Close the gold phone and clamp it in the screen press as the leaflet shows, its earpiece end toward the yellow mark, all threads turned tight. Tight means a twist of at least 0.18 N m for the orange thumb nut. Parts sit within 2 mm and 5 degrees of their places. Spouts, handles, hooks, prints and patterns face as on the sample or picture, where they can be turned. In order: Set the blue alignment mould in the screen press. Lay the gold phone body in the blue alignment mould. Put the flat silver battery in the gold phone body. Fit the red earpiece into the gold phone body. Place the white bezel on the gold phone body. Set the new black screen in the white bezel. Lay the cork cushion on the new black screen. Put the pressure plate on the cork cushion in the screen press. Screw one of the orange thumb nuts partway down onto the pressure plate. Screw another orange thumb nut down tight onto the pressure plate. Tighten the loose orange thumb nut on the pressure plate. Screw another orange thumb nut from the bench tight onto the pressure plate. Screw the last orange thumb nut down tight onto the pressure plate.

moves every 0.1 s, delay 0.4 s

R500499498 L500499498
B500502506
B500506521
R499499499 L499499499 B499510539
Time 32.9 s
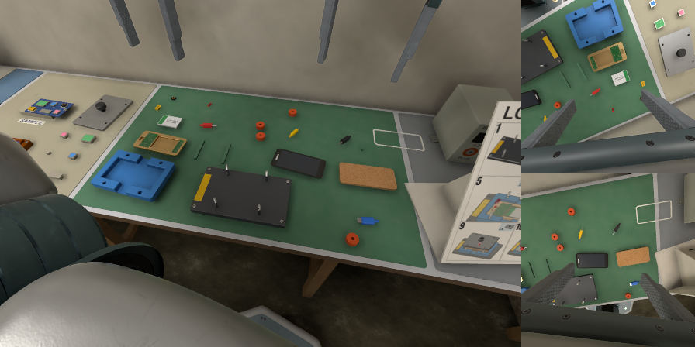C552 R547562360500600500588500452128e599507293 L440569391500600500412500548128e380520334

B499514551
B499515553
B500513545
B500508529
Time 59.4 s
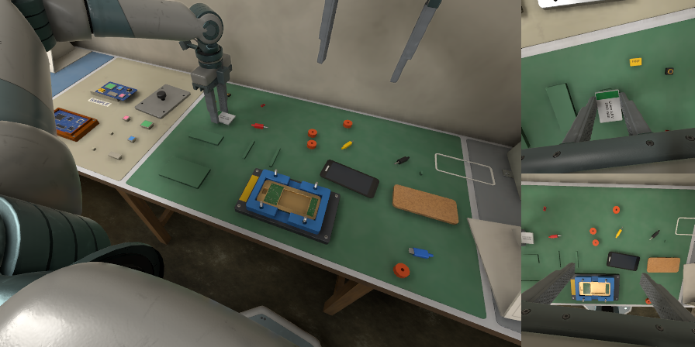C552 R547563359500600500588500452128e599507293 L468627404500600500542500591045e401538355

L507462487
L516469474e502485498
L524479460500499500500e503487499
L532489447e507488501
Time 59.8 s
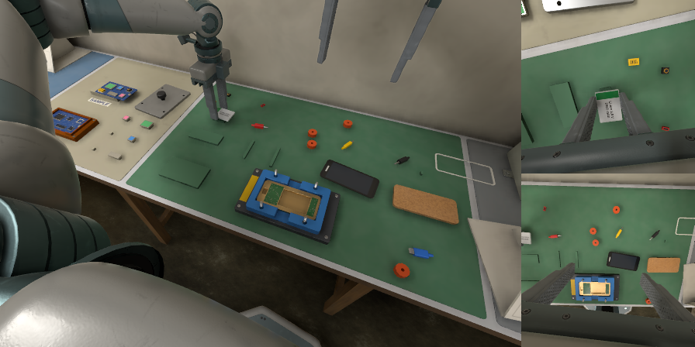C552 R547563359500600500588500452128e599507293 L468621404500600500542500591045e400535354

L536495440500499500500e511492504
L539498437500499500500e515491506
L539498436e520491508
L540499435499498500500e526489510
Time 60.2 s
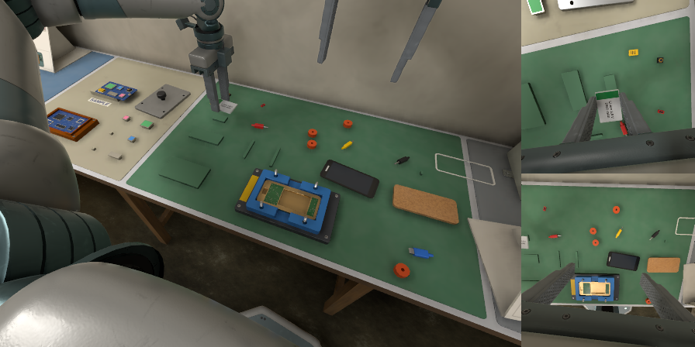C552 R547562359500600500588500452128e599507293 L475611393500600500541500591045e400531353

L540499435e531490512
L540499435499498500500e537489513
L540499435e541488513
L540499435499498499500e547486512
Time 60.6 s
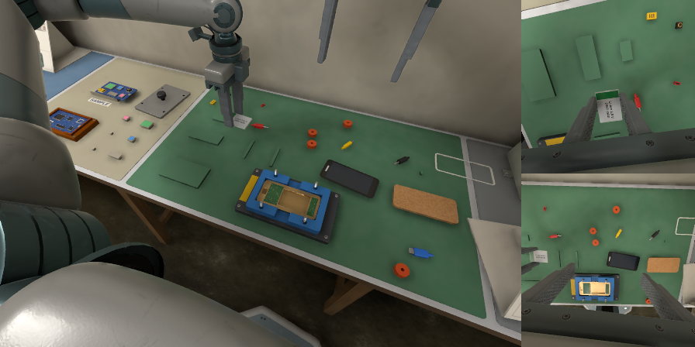C552 R547562360500600500588500452128e599507293 L485611376500600501541499591045e406527355

L539499435e552486511
L540499435e558486510
L539500436499499500500e563487509
L536504441499499500500e562491507
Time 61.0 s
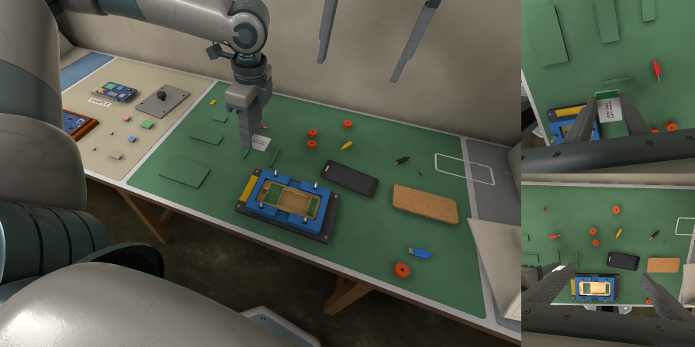C552 R546563360500600500588500452128e598507293 L500611353500600501539499592045e418523359

L530509450
L521517464
L512523478
L506522489
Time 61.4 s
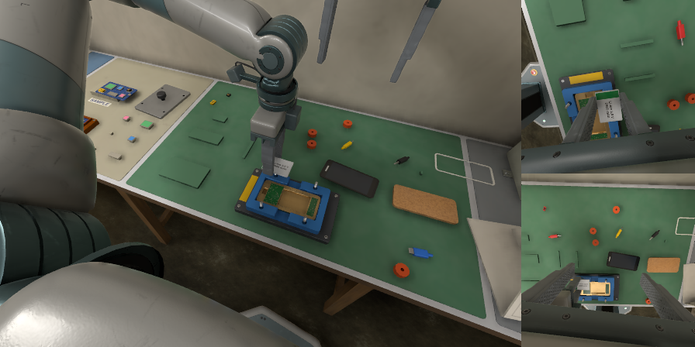C552 R546563360500600500588500452128e598507293 L511611336500600501537500593045e438518362

L503518495500499499500
hold
L500505498
hold
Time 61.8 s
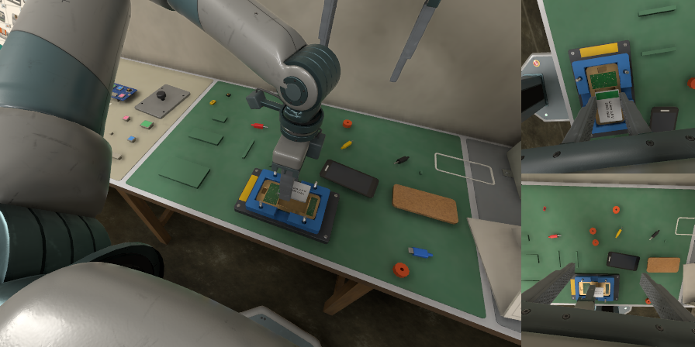C552 R546562360500600500588500452128e598507293 L518618325500600500537500593045e449520364

L500500499
hold
hold
L500500499
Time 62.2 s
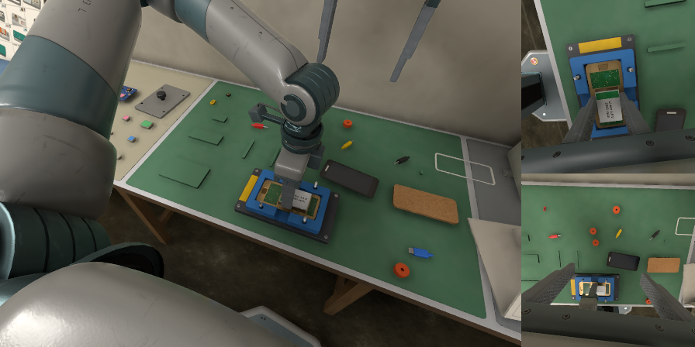C552 R546562360500600500588500452128e598507293 L518620325500600500536500593045e450522365

L500501499
L500503499
L499504499
L500505499
L500505499
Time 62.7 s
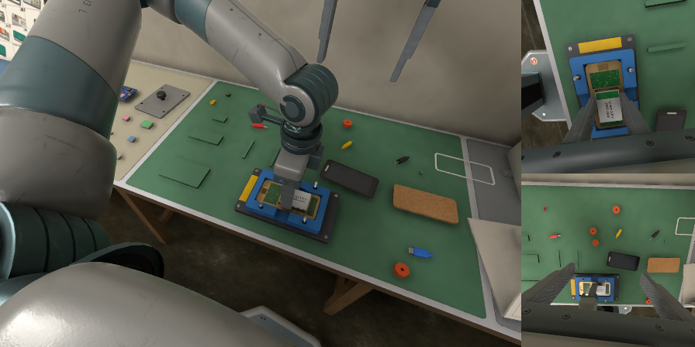C552 R546562360500600500588500452128e598507293 L518621325500600500536500593045e450523365

L500504499
L500503499
hold
hold
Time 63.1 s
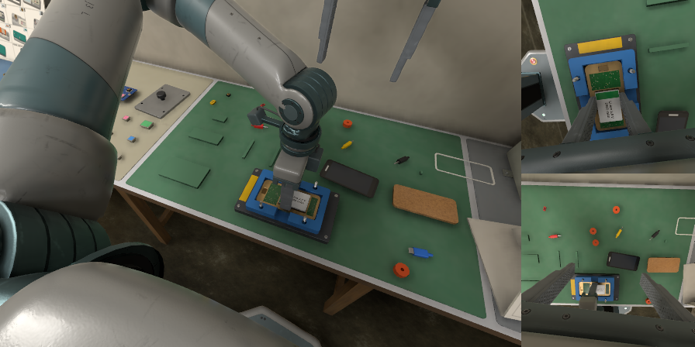C552 R546562360500600500588500452128e598507293 L518623325500600500536500593045e450524365

hold
L500500499500500500506
hold
hold
hold
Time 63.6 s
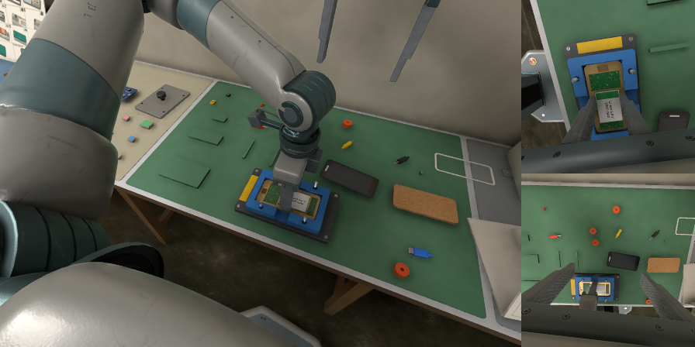C552 R546562360500600500588500452128e598507293 L518623325500600500536500593045e450524365

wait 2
L500498499
L500493499
L500483499
L500473501
L499469511500502500500e486480493
L497471524500504501479e476484495
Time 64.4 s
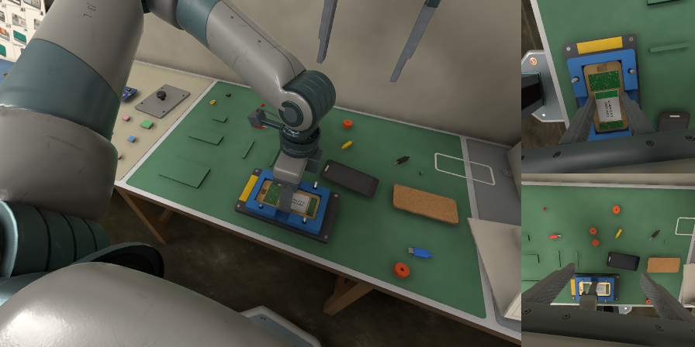C552 R546562360500600500588500452128e598507293 L518623325500600500536500593051e450524365

L494479543500506500500e468495496
L492488557500508500500
L490495567500509500500
L489498571501509500500
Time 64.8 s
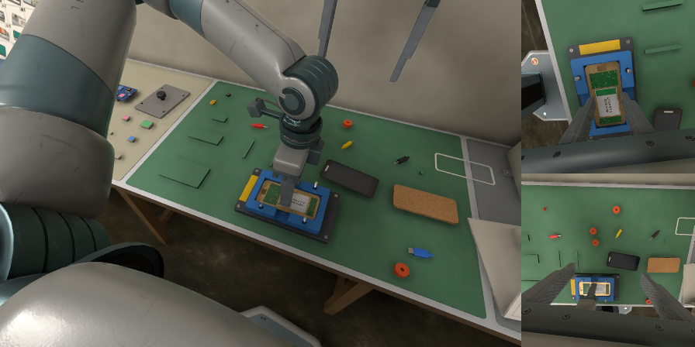C552 R546562360500600500588500452128e598507293 L517615328500600500538500593046e446519364

L489499573501510500500
L489499574501510500500e482513500
L489499574501510501500e487510500
L489499574501510501500e493510501
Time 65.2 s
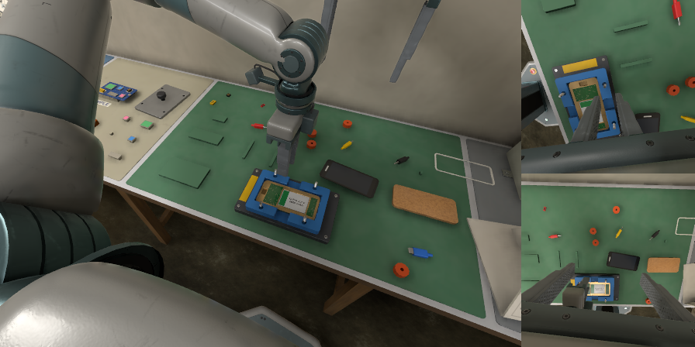C552 R546563360500600500588500452128e598507293 L515612345500600499545501589030e434521363

L489499574501510500500e498510502
L490498574502510500500
L489498574502510500500
L490499573502510500500
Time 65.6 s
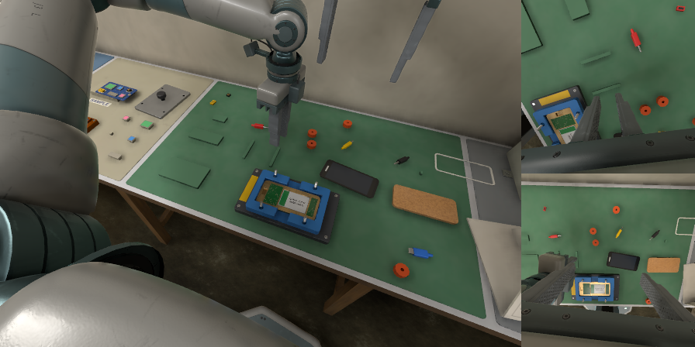C552 R546563360500600500588500452128e598507293 L511612369500600499554501584030e428525363

L490499573501510500500
L491501570501510500500e524514507
L492507559501508500500e525515507
L494514545502506500500e522515506
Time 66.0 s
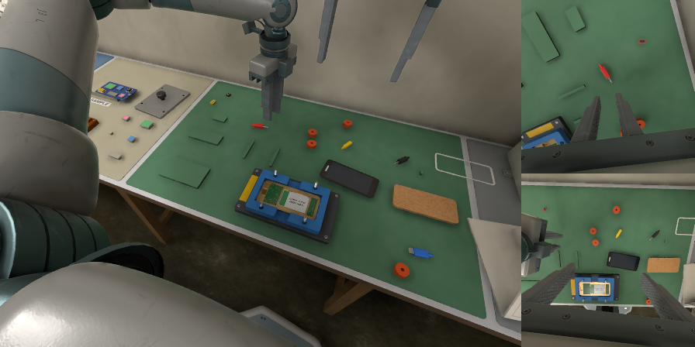C552 R546562359500600500588500452128e598507293 L507612395500600499564501577030e429529364

L497523527502504500500e516517505
L499528514
L501526504
L501520500
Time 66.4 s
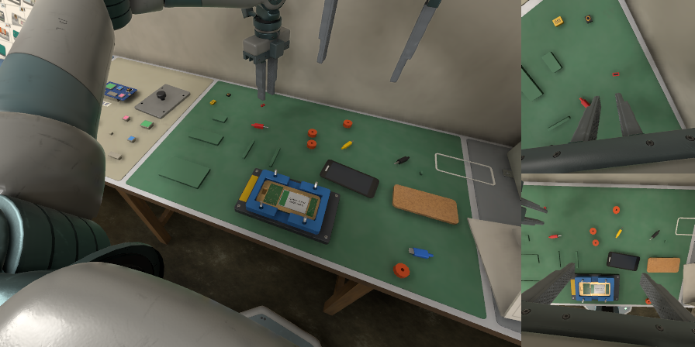C552 R546562359500600500588500452128e598507293 L504613414500600498571501571030e436533366

L501510499
L501504499
hold
hold
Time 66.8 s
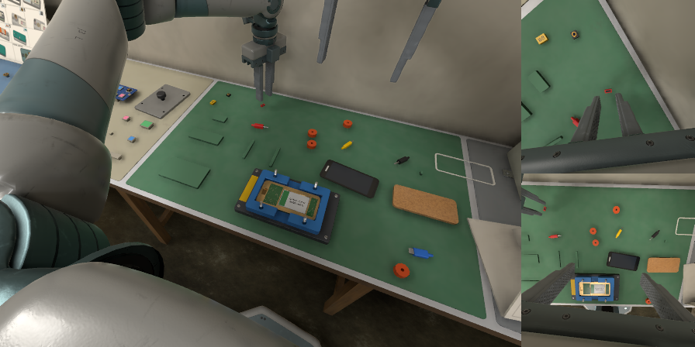C552 R546562359500600500588500452128e598507293 L503621419500600499573500569030e438538367

hold
L500502499
L500505498
L501509498
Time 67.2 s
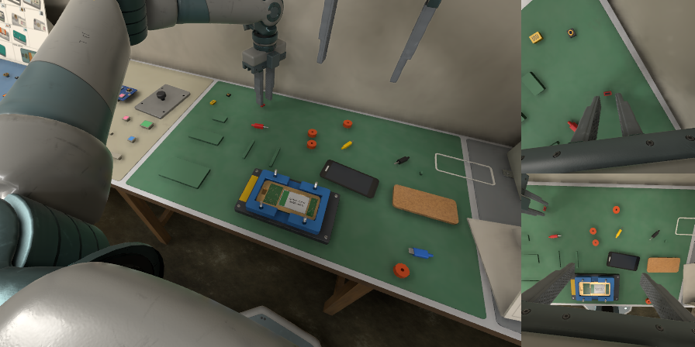C552 R546563359500600500588500452128e598507293 L503624419500600500573500569030e438539367

L501512498
L501512499
L500509499
L500505499
hold
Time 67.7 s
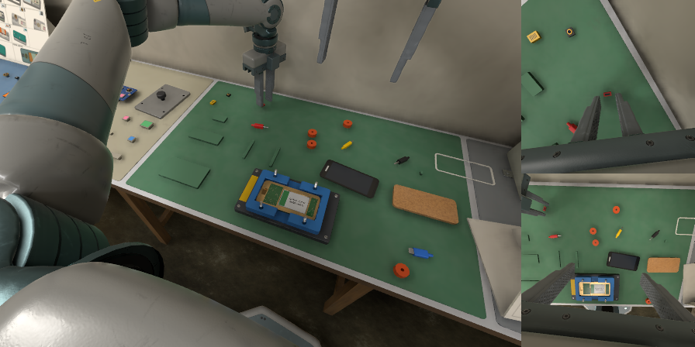C552 R546563359500600500588500452128e598507293 L503626419500600500573500569030e438540367

hold
hold
hold
L500498499500500500483
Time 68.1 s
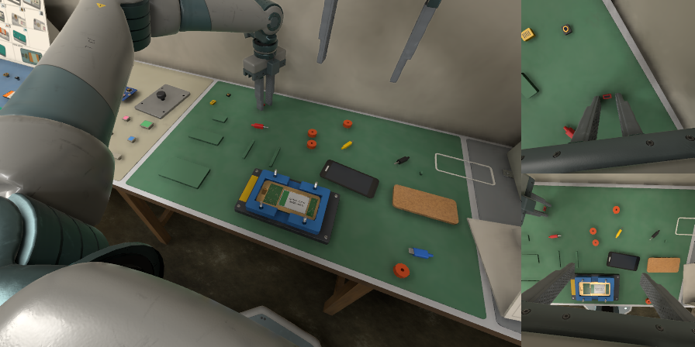C552 R546563359500600500588500452128e598507293 L503629419500600500573500569030e438542367

hold
hold
hold
hold
hold
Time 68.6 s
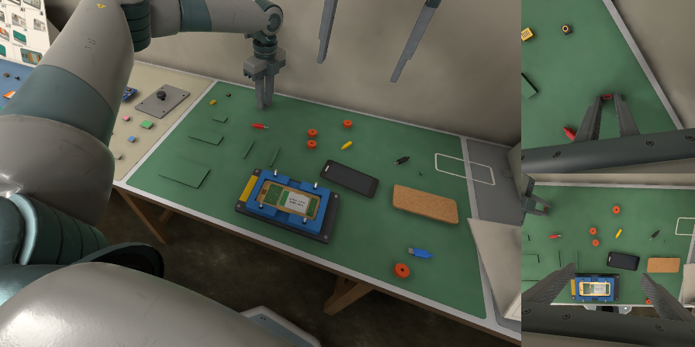C552 R546563359500600500588500452128e598507293 L503629419500600500573500569015e438542367

L501495498
L501490498
L501480498
L500470498e501485498
L500461495e500479497
L500458490500499501500
L500464476500497501500
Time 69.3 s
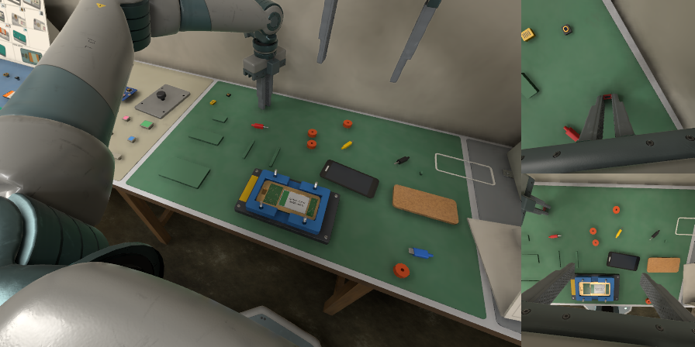C552 R546563359500600500588500452128e598507293 L504627419500600500573500569016e438541367

L500474461500494501500
L500485445500492500500
L500493435500491500500e475488493
L501497428500490500500e477489493
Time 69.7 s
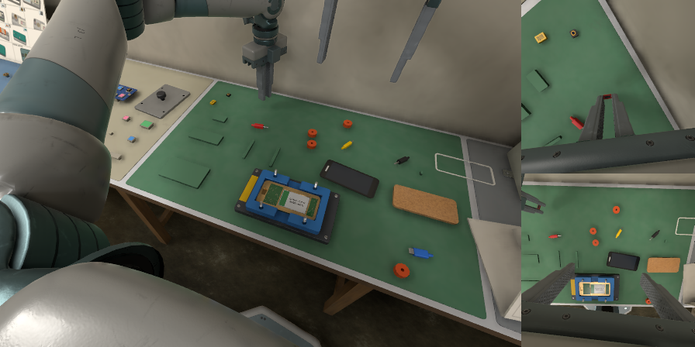C552 R546562359500600500588500452128e598507293 L504615417500600500572500569016e436533366

L501499425499490500500e480490493
L501499424499489500500e484492494
L501499424499490500500e489492495
L501499424499490500500e493492496
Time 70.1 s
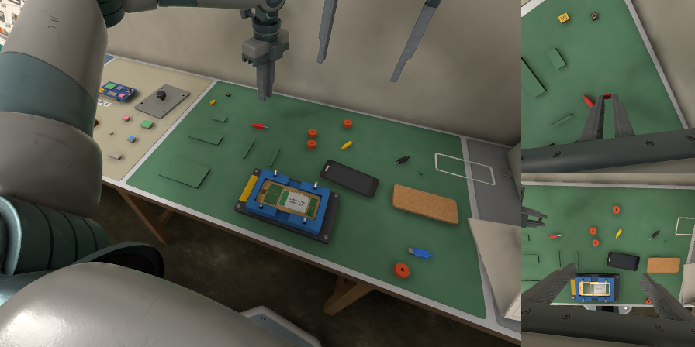C552 R546562359500600500588500452128e598507293 L504611401500600501566499575016e427529363

L501499424499490500500e498491497
L501500424499489500500e502493499
L501500424499489500500e507492500
L501500424498489500500e513491501
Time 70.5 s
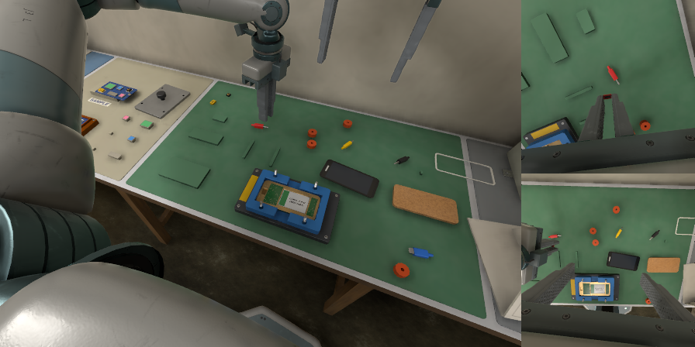C552 R546562360500600500588500452128e598507293 L505611375500600501556499583016e422525361

L501501425498490500500e518490502
L501504432499491500500
L501509442499492500500
L501516459
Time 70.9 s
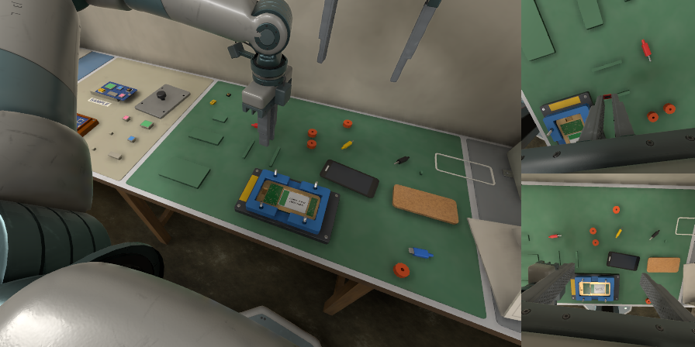C552 R546562360500600500588500452128e598507293 L505611354500600502547499588016e424522361

L501523475
L500522487
L500518494
L500510497
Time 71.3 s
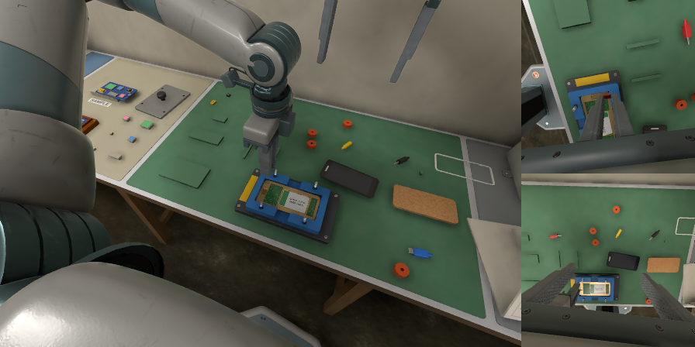C552 R546563360500600500588500452128e598507293 L505614333500600501537499593016e431520362

hold
hold
hold
L500501499
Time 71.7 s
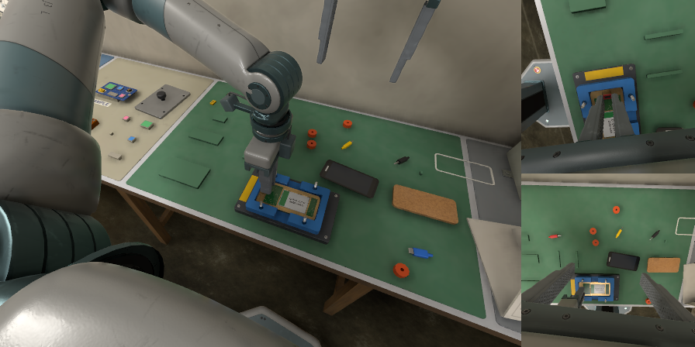C552 R546563360500600500588500452128e598507293 L505620329500600500537500593016e434524364

L500502499500499500500
L500504498
L500505498
L501505498
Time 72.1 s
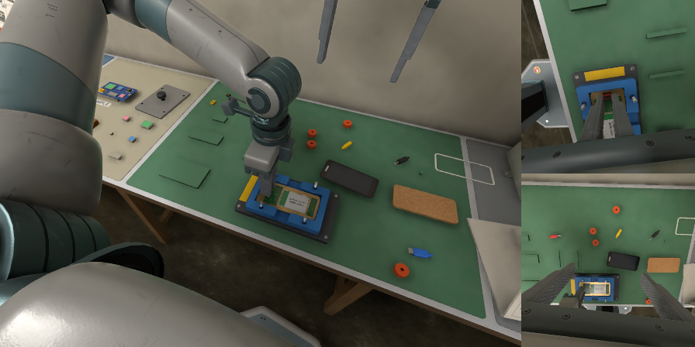C552 R546563360500600500588500452128e598507293 L505621330500600500537500593016e434525364

L501505498
L501504498
L500503499
L500502499
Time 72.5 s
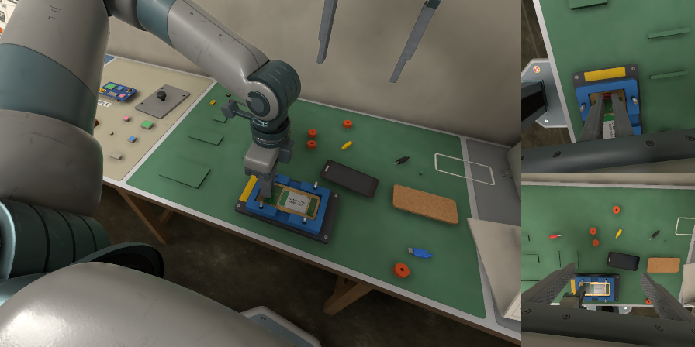C552 R546563360500600500588500452128e598507293 L505623329500600500536500593016e434526364

hold
hold
L500501499
L500500499
hold
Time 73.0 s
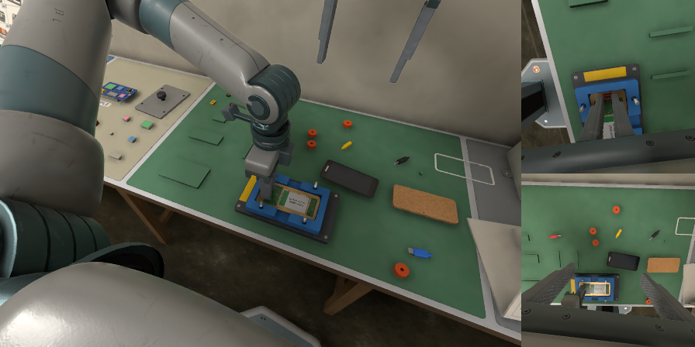C552 R546563360500600500588500452128e598507293 L505624329500600500536500593016e434527365

hold
L500501499
hold
L499502499
hold
hold
L499501499
L499500499
hold
hold
L500501500
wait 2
L499501500
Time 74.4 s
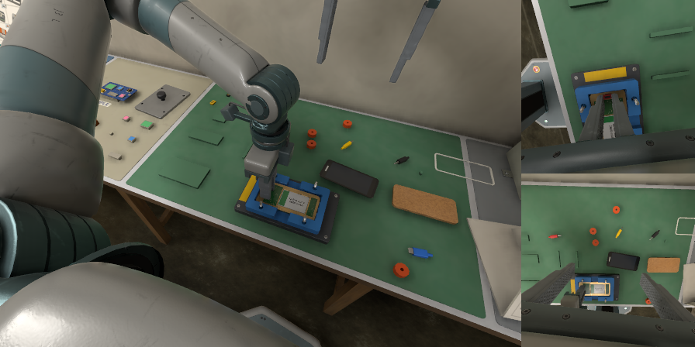C552 R546563360500600500588500452128e598507293 L505624329500600500536500593016e434527365

hold
L499501499
hold
L499501498
L500501498
hold
L501501498
Le503499500
L501501499
hold
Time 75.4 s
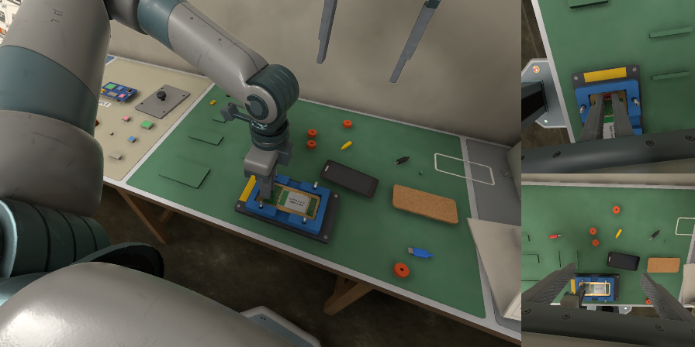C552 R546563360500600500588500452128e598507293 L505624329500600500536500593016e434527364

hold
L500502499
hold
hold
L500500499
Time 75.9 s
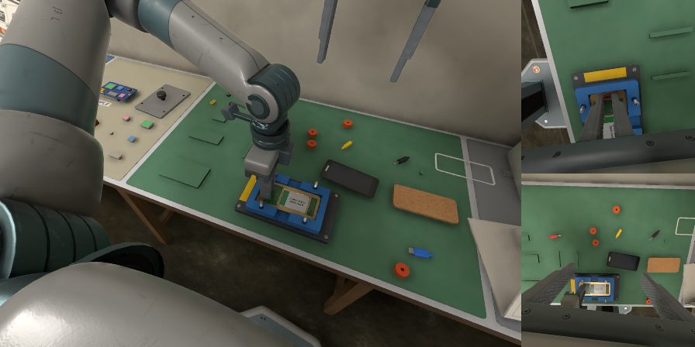C552 R546562360500600500588500452128e598507293 L505623329500600500536500593016e434526364

L500498499
L500497499
L500495499
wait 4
L501499499500499500500
